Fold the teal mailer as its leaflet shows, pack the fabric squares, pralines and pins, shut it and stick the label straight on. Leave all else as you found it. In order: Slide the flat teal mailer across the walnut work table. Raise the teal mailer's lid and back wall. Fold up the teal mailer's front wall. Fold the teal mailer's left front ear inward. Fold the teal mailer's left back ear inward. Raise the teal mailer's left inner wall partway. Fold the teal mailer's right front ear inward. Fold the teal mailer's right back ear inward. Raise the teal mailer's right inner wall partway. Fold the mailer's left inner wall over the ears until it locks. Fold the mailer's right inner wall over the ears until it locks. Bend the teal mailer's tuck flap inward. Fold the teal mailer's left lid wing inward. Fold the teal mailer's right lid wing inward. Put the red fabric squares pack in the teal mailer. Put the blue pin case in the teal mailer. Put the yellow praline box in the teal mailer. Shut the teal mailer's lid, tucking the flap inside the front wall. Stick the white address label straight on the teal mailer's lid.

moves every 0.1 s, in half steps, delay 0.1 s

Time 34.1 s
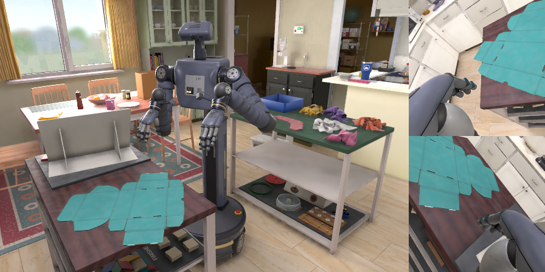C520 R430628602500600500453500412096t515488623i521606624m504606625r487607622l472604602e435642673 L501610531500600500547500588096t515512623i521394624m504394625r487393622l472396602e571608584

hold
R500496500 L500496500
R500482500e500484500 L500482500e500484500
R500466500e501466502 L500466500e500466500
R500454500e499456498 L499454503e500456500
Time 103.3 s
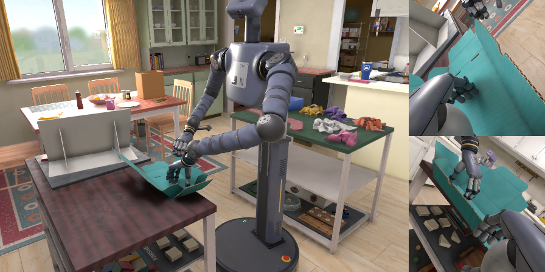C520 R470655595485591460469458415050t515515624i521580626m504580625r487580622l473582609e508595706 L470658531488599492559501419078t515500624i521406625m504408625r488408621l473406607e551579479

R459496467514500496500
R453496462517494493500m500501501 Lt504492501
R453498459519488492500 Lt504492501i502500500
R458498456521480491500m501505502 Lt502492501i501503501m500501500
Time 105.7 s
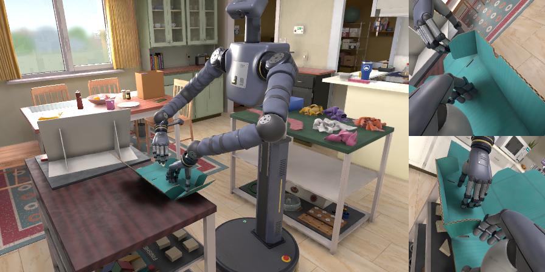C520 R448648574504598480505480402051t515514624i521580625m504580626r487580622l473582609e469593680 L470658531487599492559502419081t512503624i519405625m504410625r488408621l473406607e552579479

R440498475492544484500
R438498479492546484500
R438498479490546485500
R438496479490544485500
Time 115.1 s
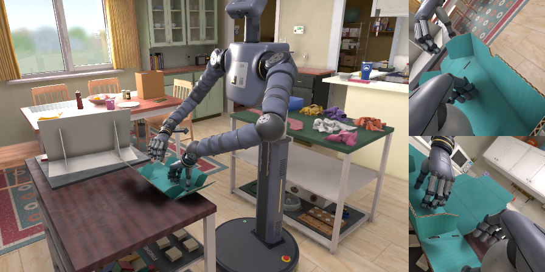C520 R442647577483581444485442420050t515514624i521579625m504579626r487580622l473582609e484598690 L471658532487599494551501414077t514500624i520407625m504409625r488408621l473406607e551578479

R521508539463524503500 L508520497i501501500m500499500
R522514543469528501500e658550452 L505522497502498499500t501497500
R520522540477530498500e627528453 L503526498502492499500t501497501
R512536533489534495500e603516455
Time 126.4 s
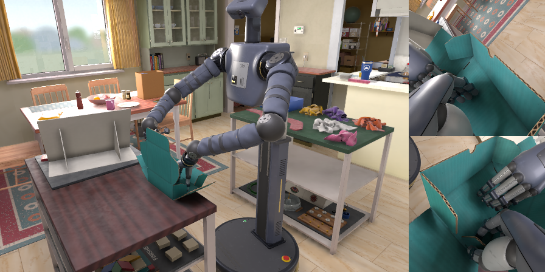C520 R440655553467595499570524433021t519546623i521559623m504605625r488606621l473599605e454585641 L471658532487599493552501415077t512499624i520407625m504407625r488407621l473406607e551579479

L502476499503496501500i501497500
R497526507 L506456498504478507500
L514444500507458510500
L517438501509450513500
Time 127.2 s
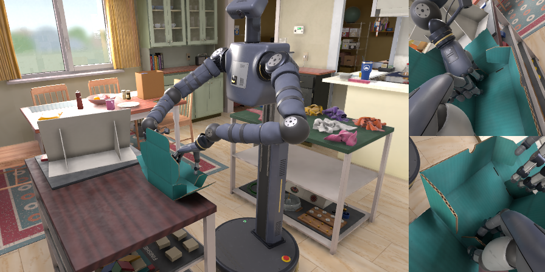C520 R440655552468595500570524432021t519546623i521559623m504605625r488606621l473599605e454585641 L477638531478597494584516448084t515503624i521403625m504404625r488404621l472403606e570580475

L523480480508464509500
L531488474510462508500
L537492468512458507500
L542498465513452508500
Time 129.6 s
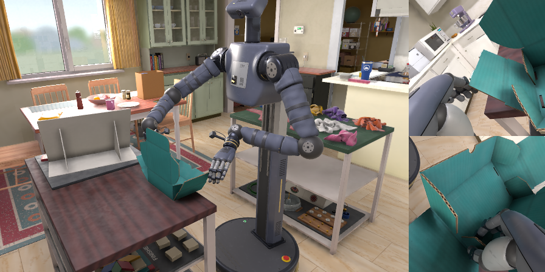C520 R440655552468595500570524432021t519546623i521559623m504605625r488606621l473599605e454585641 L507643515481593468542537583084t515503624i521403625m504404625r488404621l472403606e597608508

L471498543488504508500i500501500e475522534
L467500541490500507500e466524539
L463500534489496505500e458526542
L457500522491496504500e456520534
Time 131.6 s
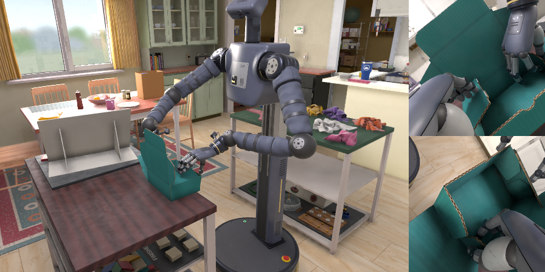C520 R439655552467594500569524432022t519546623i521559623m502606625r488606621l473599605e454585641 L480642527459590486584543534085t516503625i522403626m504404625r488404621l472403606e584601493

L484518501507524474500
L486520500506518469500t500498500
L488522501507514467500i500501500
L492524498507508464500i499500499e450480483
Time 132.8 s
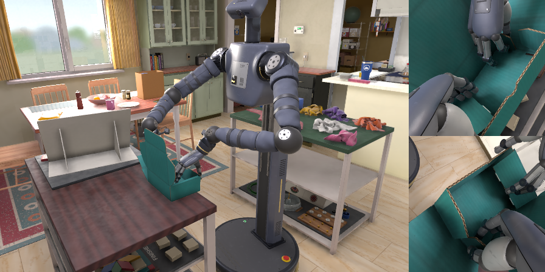C520 R439655552467594500569524432022t519546622i521559623m502607625r488606621l473599605e454585641 L478649528496600499598504518088t515505625i522401626m504402626r488401622l473402606e568592484

L485502481r499498500
L494502487499506498500t499499500l500499500
L508504480500518493500
L518506466499532488500t499498500
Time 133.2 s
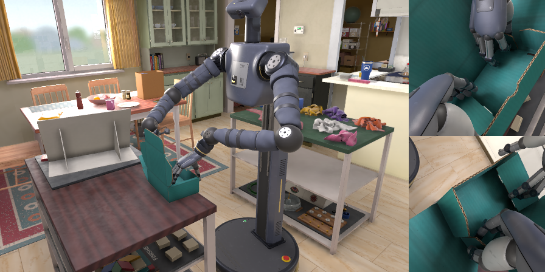C520 R440655552467594500569524432023t519546622i521559623m501608625r488606621l473599605e454585641 L477649525498600499599503511093t516507624i522400626m504400626r488398622l472399604e568590482

L516506463495540496500r499502500
L505508465490542507500
L498512472485538517500r498505501
L496514479481532525500
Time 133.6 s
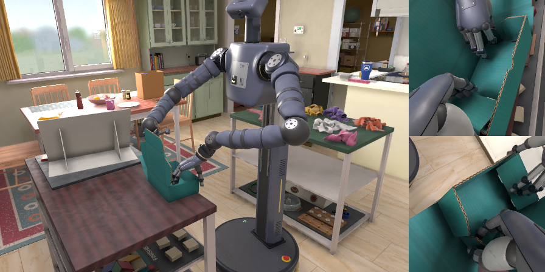C520 R440655552467594500569524432022t519546622i521559623m501608625r488606621l473599605e454585640 L480650518496600494598503481091t515506624i522400626m504400626r488397621l472400604e571581476

L495516482480530528500t500501500r498504501
L493516483480532528500
L493516483477532527500
L490514485476530526500
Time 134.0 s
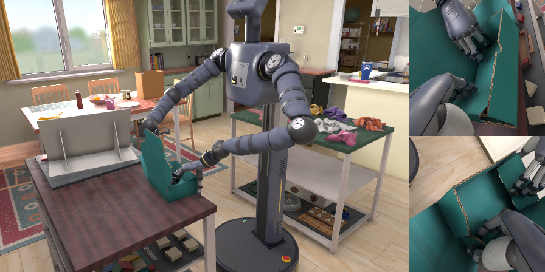C520 R440655552467594500569524432022t519546622i521559623m501608625r488606621l473599605e454585640 L478652514472594483588518456092t515507624i522400626m504399626r487400622l472400604e577581476

L487510487471528522500r500501500
L485506488469528518500i499500500m499500500r501499500
L486504490467526515500i499501500r501498499
L484504491464526515500
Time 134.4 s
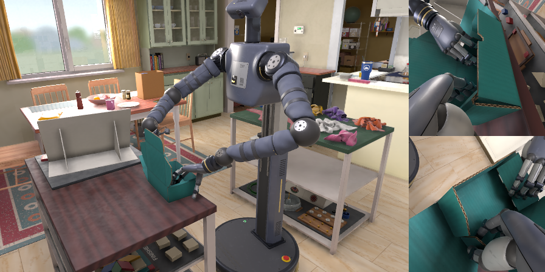C520 R440655552467594500569524432022t519546622i521559623m501608625r488606621l473599605e454585640 L475653511452583471573519434093t515507624i521398625m504399626r487401622l472400604e579582477

L484504491463526513500i500502500
L486506490465524512500i500502500m501500500
L490504492478514507500
Li500503501
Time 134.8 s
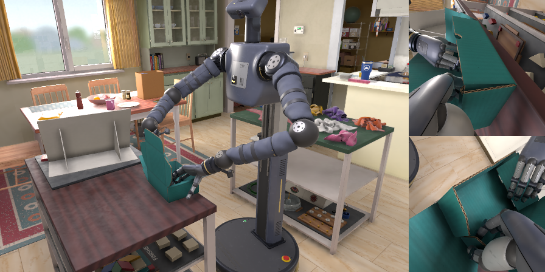C520 R440655552467594500569524432022t519546622i521559623m501608625r488606621l473599605e454585640 L472653509439569461558506419093t515507624i521398625m504399626r487399621l472400604e578583478

hold
hold
Lt502486500i500501500m500515500r500513501l500510504
Lt504475502m499515500r499515501l496512505
Lt503469502m498508503r496512502l497513505
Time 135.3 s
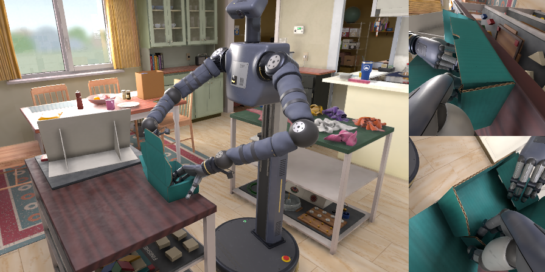C520 R440655552467594500569524432022t519546622i521559623m501608625r488606621l473599605e454585640 L472653509438568461557505418089t515504625i521398625m504402626r487402621l472401605e578584478

Lt502475501i501509502m497507503r497511501l498514504
L496502498500500500500t502477499i501515503m497507503r499511501l498514503
Lt502482498i503514503m498509502r501512500l499514502
Lt502488498i505516502m500511500r501511500l500514501
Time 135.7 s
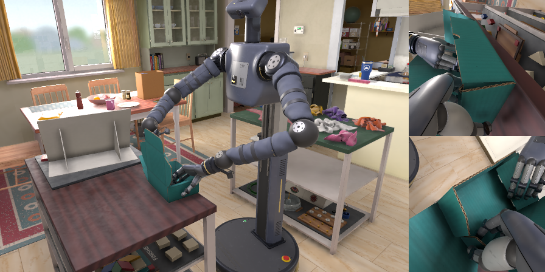C520 R440655552467594500569524432022t519546622i521559623m501608625r488606621l473599605e454585640 L472653509438568461557505418048t519471626i521404626m501413629r484419623l469420612e578584478

L499504498t501492498i504516501m502513499r501511499l502512500
Lt500491497i503516500m503514498r501510499l502509499
Lt499492497i500515499m503514497r502510499l502506499
Lt499491497i497515499m503514496r502510499l502504499
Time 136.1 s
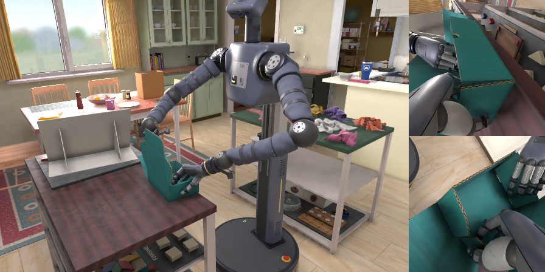C520 R440655552467594500569524432023t519546622i521559623m501608625r488606621l473599605e454585641 L472653509438568461558505418024t519463625i526420628m502426629r486432623l470435612e579584478

Lt498490496i494514498m502514495r502510498l502505499
Lt497488495i495511498m501514494r501511497
Lt497486495i497510498m500513495l501503499
L493500497
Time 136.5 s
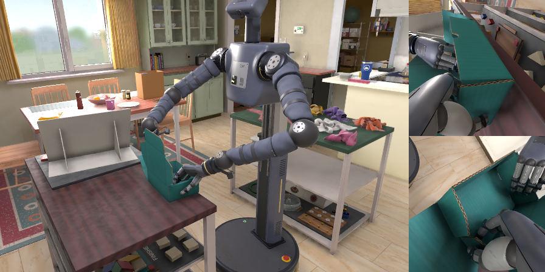C520 R440655552467594500569524432023t519546622i521559623m501608625r488606621l473599605e454585641 L472653509438568461557505418010t518462624i522436626m505437626r487438623l471441611e578584478

L492500496
Lt495493498
L494500499t494491498
Lt494488497
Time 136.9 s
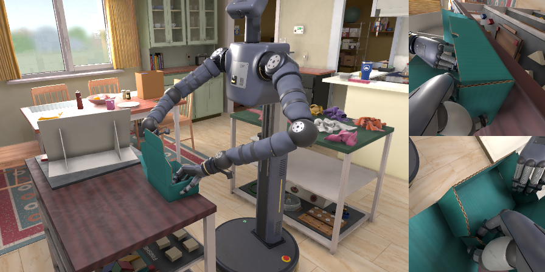C520 R439655552467594500569524432022t519546622i521559623m501608625r488606621l473599605e454585641 L472653509438568461557505418006t517462625i521441626m505441625r487440622l471441610e578583478

Lt496484495i500503499m500506497
L496500498498498501500t501493498i500502499m499499500r501502499l501503499
L492498496492496503500t503480493i500509497m499503499r501504499l501504499
L488496496489494505500t505469485i499515494m500507497r501506498
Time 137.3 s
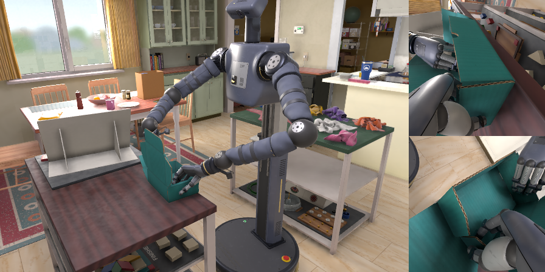C520 R439655552467594500569524432022t519546622i521559623m501608625r488606621l473599605e454585641 L472653509438568460558504418005t514462625i521442625m505442625r487441622l472442610e578584478

L488494496489494505500t504464481i499518493m501510496r501507497
L489498498491494504500r501508497
L492508498494496502500l502503499
L494516499t503464481
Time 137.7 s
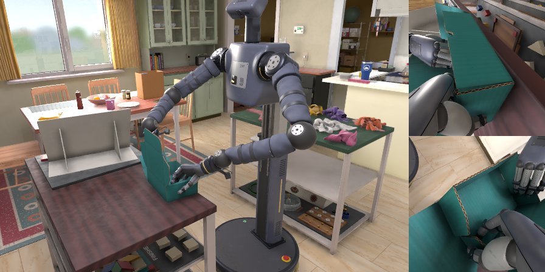C520 R439655552467594500569524431022t519546622i521559623m500607625r487606621l473599605e454585641 L470652508438562452561499421003t516461625i521444625m505442625r488441622l471444610e578587480

L497520499i498517492
L500524500
hold
hold
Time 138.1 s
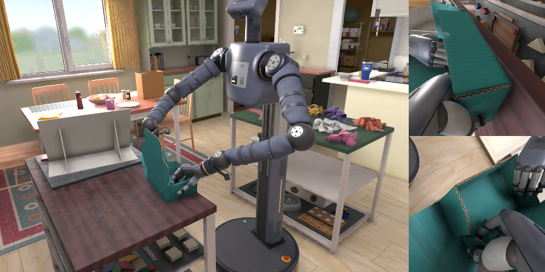C520 R439655552467594500569524432023t519546622i521559623m501608625r488606621l473599605e454585640 L469654508438561451561498421003t514462625i519444625m505442625r487441622l471444610e578588481

hold
Rt497483504i499506500m503489501r500492501l500491504
Rt498478503m503486501r499486502l498494503
Rt498476503i498507500
Rt498478500i499507499r500490501l499499500
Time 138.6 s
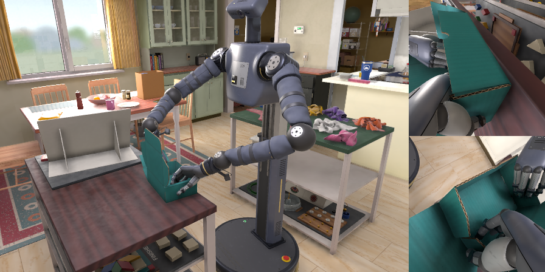C520 R440655552467595500569524432031t517536625i520561622m501603624r488599622l472593608e454586640 L469654508437561452560499420003t513461625i518444624m505442625r487441622l470444610e578588481

Rt498473498i500507499r500493499
Rt499471497i501508500l501498500 Lt507464481i502517493m500510495l505502499
Rt501479497i501510500m502497502r500495499l501495501
Rt501487497i500510500
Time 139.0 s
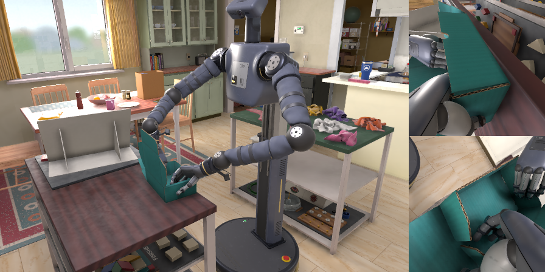C520 R440656552467595500569524432062t515506624i519570622m502596624r487588622l471591608e454586640 L469654508437561451560499420003t513461625i519444625m505442625r487441622l470444610e578589481

Ri500510500 Li499516493l503501499
Rt498501501i500510500
Rt498507502
Rt498510502
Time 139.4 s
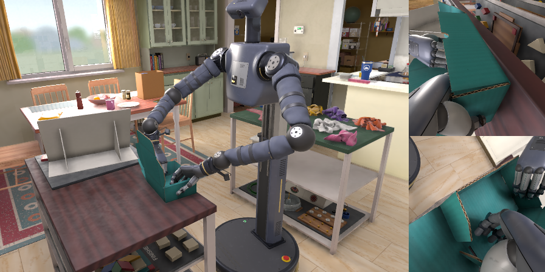C520 R440656552467594500569524432080t515494622i520583622m502593625r487585622l472587609e454586640 L469654508437561451561499421003t514461625i521444625m505442625r487441622l471444609e578589481

R494518506t500514502 Ll503500500
R498504508506502498500t500509501
R503488512503506493500t500502500
R507482510498510489500t500497500m502497501
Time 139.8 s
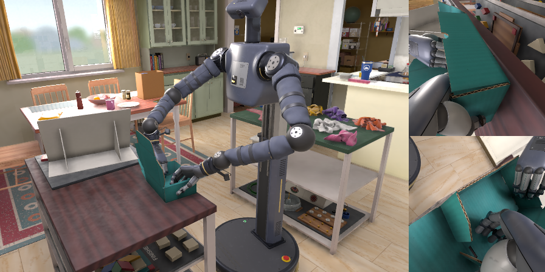C520 R440655553468595501569524432068t514507625i520586622m503593626r487585622l472587609e454586641 L469654508437561451561499421003t513461625i521444625m505442625r487441622l472443609e578589481

R504488502497508492500t500498500i501499501m500496500 Lt508465482
Rt500501500i501498502
R499502498t500503500i501496502 Ll500501500
R499502498500500500500t500503500i500497502
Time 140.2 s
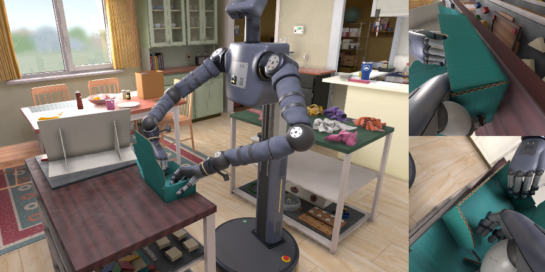C520 R442653555473596501567519428068t514505625i521586623m504590626r487585622l472587609e454586644 L469654508438561451561498421003t514461625i521443625m504442625r487442622l473442609e578589481

R497502499t500503500i500499502
hold
R499502498i500501501 L499502498500500500500
hold
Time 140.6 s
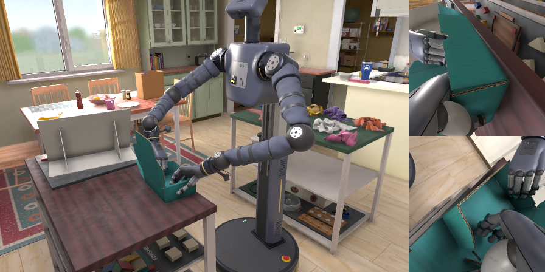C520 R442653555473596500567519428063t514509625i521584625m504590626r487585622l472587609e454586644 L469654508438561451561498421003t514461625i521443625m504442625r487442622l472443610e578589481

hold
Li499518493r500506497l500502499
hold
R501498502499502498500 L504506502
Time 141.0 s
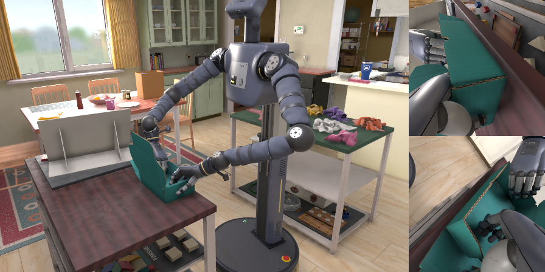C520 R441653554473596501567519428063t514509624i521584626m504590626r487585622l472587609e454586644 L468653507438561451561498421003t515461625i521443625m505442625r487442622l473443609e578589481

R505496504496506493500 L508516502502500499500
R511492509491512487500 L512524504502500496500
R519492514488518482500 L514524503
R524496515487520480500 L511524502t505465482i500518492m500508497r501505498
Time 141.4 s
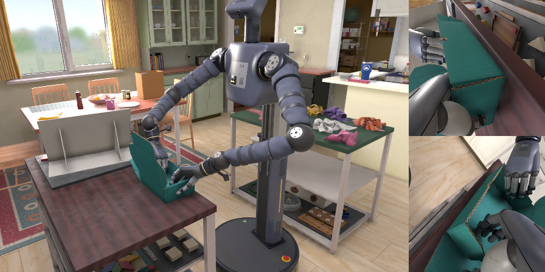C520 R443652555478597498564513425063t514509624i521584626m504590626r487585622l472587609e454586647 L469654508438561451561499421003t514461625i520443625m504442625r487443622l472444609e578589481

R534504515490512485500
R537508516496506493500
R523506509
hold
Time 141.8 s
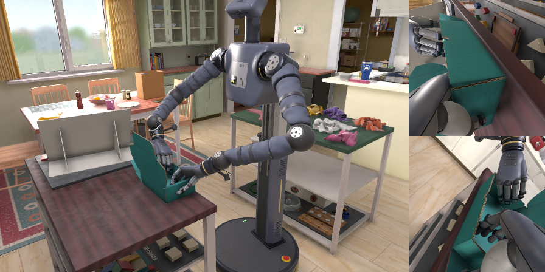C520 R451652559488599493557501418063t514509624i521584626m504590626r487585622l472587609e457589656 L469654508438561451561498421003t513461624i523443625m504442625r487442622l472444609e578589481

hold
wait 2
R499502498
R500502500
hold
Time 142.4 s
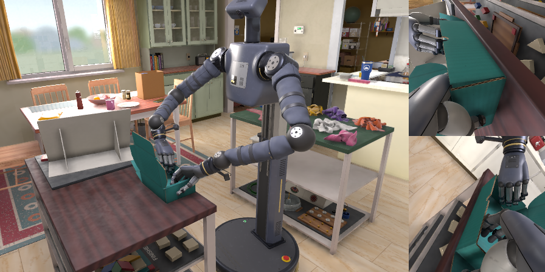C520 R452652560488599493557501418063t514509624i521584626m504590626r487585622l472587609e457590657 L469654508438561451561498421003t513461624i523443625m504442625r487442622l472444609e578589481

R497502499
hold
Ri501499500
Rt501507500i500493500m500493499r500493499l500496500
Rt502522500i501491501m500488500r499489500l498486502
Rt502522500i500500499m499490501r498486498l498486502
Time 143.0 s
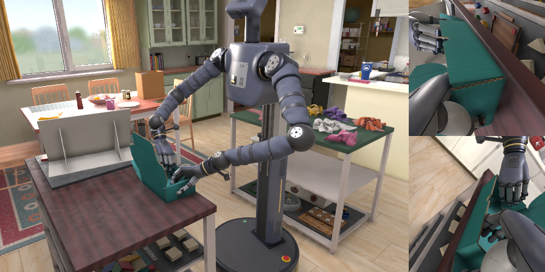C520 R452652560488599493557501418061t514510625i521583626m504588626r487584622l472586609e457590657 L469654508438561451561498421003t513461624i523443625m504442625r487442622l472444609e578589481

Rt502521499i500489500m500488499r499487498l499486501
Rt503521497i501492501m500488498r500488498l500487500
Ri503489499m500487497r501490499l501487499
Rt503523493i502487497m500489498r501490498l503488498
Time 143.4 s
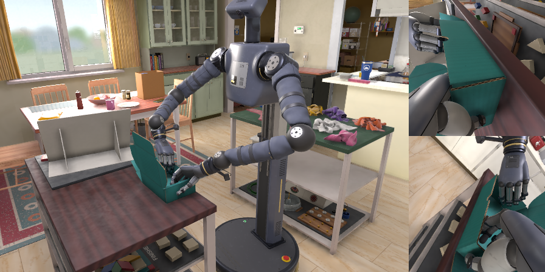C520 R452652560488599493557501418023t517535624i521573626m503573625r486567620l470568611e457590657 L469654508438561451561498421003t513461624i523443625m504442625r487442622l472444609e578589481

Rt503526490i500486497m501490498r501490498l504488497
Rt502526489i498489498m501490498r502490497l504489497
Rt499524488i498491498m501490497r502490497l504489496
Rt497520490i497490497m500490497r502490496l505489495
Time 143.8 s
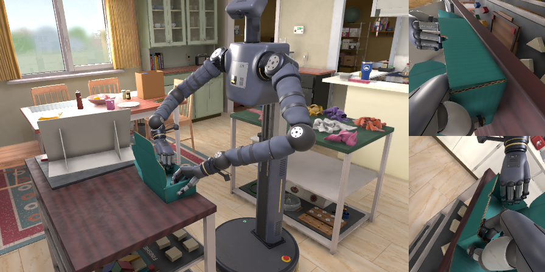C520 R452652561487599494557502418000t520546623i523560624m504560623r487557619l473555609e457589657 L469654507438561450561498421003t513461625i523444625m504442625r487442622l471444609e578589481

Rt495517491i498489497m500490496r501489495
Rt493516491i498489496m500489495r501489494l504494496
Rt493516490i499488495m501489493r501489493l502499498
R499504488
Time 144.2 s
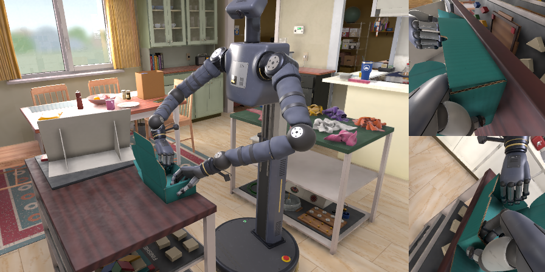C520 R452652561488599494557502418000t519543624i520557624m504553621r488549616l477546605e457589657 L470654507438561450561498421003t512461625i524444625m504442625r487442622l471444609e578589481

R498508487t493509496m502490495r501497499l498505501
R498512487t494515495m501490495l498504501
R498516487t494517494i500493497r502497500l499503501
R497516492i500496498m498490494r501498500 L503524505
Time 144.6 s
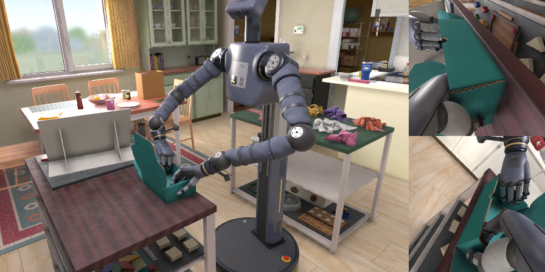C520 R452653559488599493557502418000t517538624i520551622m507549620r488545614l476548604e458590656 L470654507438561450562498421003t512461625i524444625m504442625r487442622l471444609e578589481

Rt496520493i500499499m498490493r501498500 L501530502503504498500
Rt496519493m498489493 L498534501
L497538499502506496500
L496542498
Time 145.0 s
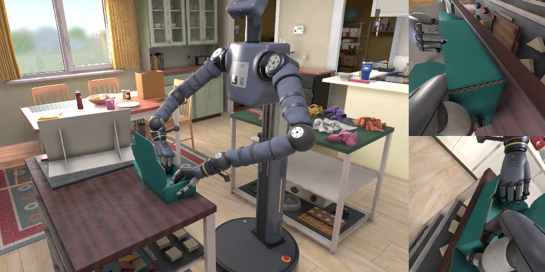C520 R452654559487599493557502418000t516537625i520551621m505548619r489546616l476549604e458590655 L469655507437561451561499421003t511462624i523444625m504443625r487442622l471444609e578589482

L498546497501506497500
L499546496
hold
L501544497499504498500
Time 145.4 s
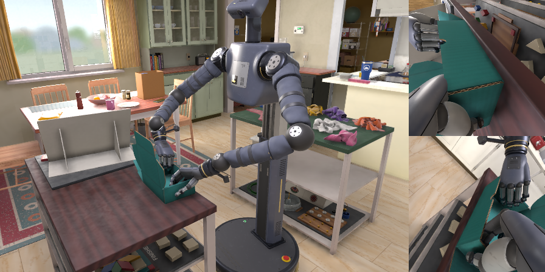C520 R452653559487599493557501418000t516537625i520551621m506548619r489545616l476549604e458590655 L468655507437562453559499419003t508462624i523445625m504443625r487443621l471444609e576589481

hold
hold
L502542496
hold
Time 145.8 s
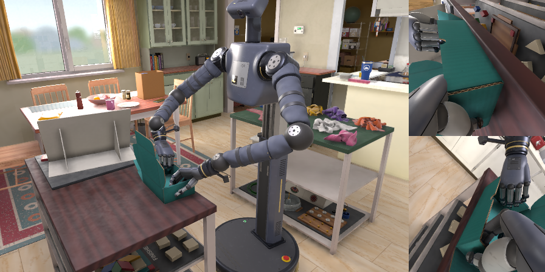C520 R452654559487599493556501417000t516537625i520551621m506548619r489545616l476549604e458590655 L468656507437563454559499419003t508462624i523444625m504443625r487443621l471443609e575588481

Rt494493499i499508501m501511505r500512505l497511504
Rt494486499i499507500m501509502r501510504l499512504
R496512493t495486499i498507500m502508502r502510503l499512503
Rt497482499i499507500m501509501r501509502l500513502
